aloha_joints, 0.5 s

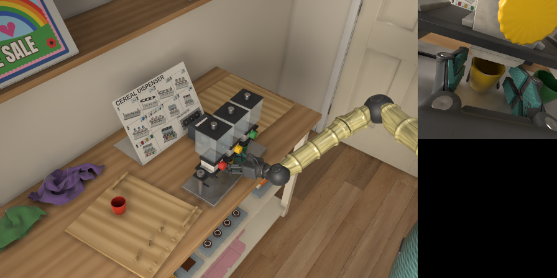R joints 75 50 77 110 -9 65 104, 866 -218 58, 96 -6 -27, -6 -100 -1, 72. Torso joints 691. Base. Camera 353 822 1229, 38 -64 -67, -84 -53 3
[1.311, 0.869, 1.347, 1.922, -0.164, 1.128, 1.818, 0.65, 0.691, 0.000, 0.000, 0.000]

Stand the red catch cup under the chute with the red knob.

[1.303, 0.890, 1.336, 2.006, -0.180, 1.193, 1.818, 0.65, 0.691, 0.000, 0.000, 0.000]
